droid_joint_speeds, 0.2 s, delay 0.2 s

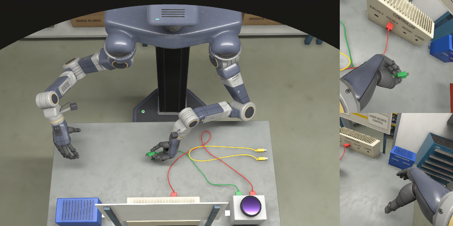R joints 94 52 -56 101 79 -90 -1, 401 -402 148, 0 37 -93, 100 0 0, 96, tips 15 -12 123, 21 106 124, 4 106 125, -13 107 122, -28 104 102. L joints 32 35 -81 113 25 -74 121, 419 -76 81, 2 -86 -50, -75 -35 56, 6, tips 15 -35 125, 23 -57 125, 6 -56 126, -10 -43 56, -22 -42 51. Torso joints 580. Base. Camera 1004 -3 1866, -40 0 -92, -1 100 0

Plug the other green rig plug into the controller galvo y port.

[0.00, 0.01, 0.00, 0.00, 0.01, 0.00, 0.00, 0.00, 0.000, 0.000, 0.000, 0.000, 0.000, 0.000, 0.000, 0.000, 0.000, 0.000, 0.000, 0.000, 0.000, 0.000, 0.000, 0.31, -0.12, 0.18, -0.08, 0.35, -0.01, 0.16, 1.00, 0.000, 0.000, 0.000, 0.000, 0.000, 0.000, 0.000, 0.000, 0.000, 0.000, 0.000, 0.000, 0.000, 0.000, 0.000, -0.002, 0.000, 0.000, 0.00]
